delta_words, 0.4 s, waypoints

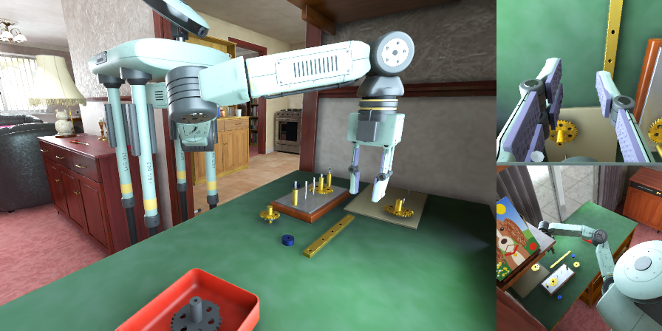R 239 169 464, -1 100 0, -73 -1 69, 34. Base. Camera 1083, 0 25 97, 100 1 0

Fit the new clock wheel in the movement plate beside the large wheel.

R right 128 down 16 away 91 tipaway 0 B500500500
